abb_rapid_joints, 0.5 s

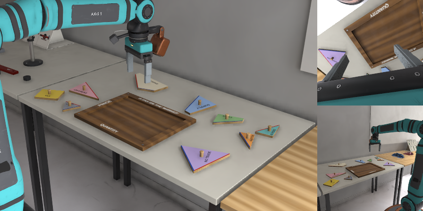R joints -13 -7 104 0 83 13, 568 119 231, 0 0 -100, 0 100 0, 110. Base. Camera -124 -1105 776, 48 76 -43, 85 -53 1
MoveAbsJ [-13.2,-7.3,104.0,0.0,83.4,13.2], vmax, fine, tool0;
g_MoveTo 110.0;
Set_base [0.0,0.0,0.0];

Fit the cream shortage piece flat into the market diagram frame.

MoveAbsJ [-14.8,-6.8,103.4,-0.5,81.3,10.4], vmax, fine, tool0;
g_MoveTo 74.1;
Set_base [0.3,0.1,0.0];
